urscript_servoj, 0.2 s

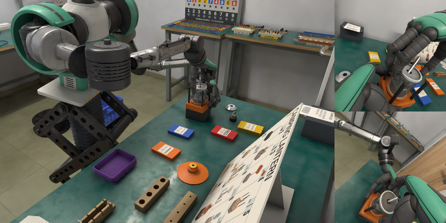R joints 98 27 -95 104 88 -48 3, 441 87 133, 0 1 -100, 27 96 1, 68, tips 15 5 124, 24 88 125, 6 88 125, -10 40 66, -21 39 59. L joints 7 26 -3 109 80 -66 11, 446 103 60, -23 -81 -53, -96 28 0, 70, tips 15 -5 125, 23 -90 127, 6 -90 125, -10 -43 56, -22 -42 51. Torso joints 237. Base. Camera 615 -797 561, -28 81 -52, 95 32 -1
servoj([1.7184, 0.4791, -1.6639, 1.8126, 1.5289, -0.8319, 0.0548]) # right
rq_move(75) # right
set_thumb([0.015, 0.005, 0.124]) # right
set_index([0.024, 0.088, 0.125]) # right
set_middle([0.006, 0.088, 0.125]) # right
set_ring([-0.010, 0.040, 0.066]) # right
set_little([-0.021, 0.039, 0.059]) # right
servoj([0.1163, 0.4541, -0.0501, 1.9082, 1.3914, -1.1448, 0.1978]) # left
rq_move(68) # left
set_thumb([0.015, -0.005, 0.125]) # left
set_index([0.023, -0.090, 0.127]) # left
set_middle([0.006, -0.090, 0.125]) # left
set_ring([-0.010, -0.043, 0.056]) # left
set_little([-0.022, -0.042, 0.051]) # left
set_torso([0.237])
set_base([0.000, 0.000, 0.0000])

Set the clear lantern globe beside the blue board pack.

servoj([1.7192, 0.4790, -1.6638, 1.8133, 1.5281, -0.8320, 0.0558]) # right
rq_move(118) # right
set_thumb([0.015, 0.016, 0.124]) # right
set_index([0.024, 0.078, 0.125]) # right
set_middle([0.006, 0.080, 0.125]) # right
set_ring([-0.010, 0.040, 0.065]) # right
servoj([0.1158, 0.4539, -0.0494, 1.9084, 1.3924, -1.1444, 0.1966]) # left
rq_move(107) # left
set_thumb([0.016, -0.030, 0.123]) # left
set_index([0.022, -0.078, 0.127]) # left
set_middle([0.006, -0.078, 0.123]) # left
set_little([-0.021, -0.041, 0.052]) # left
set_base([0.000, 0.000, 0.0001])
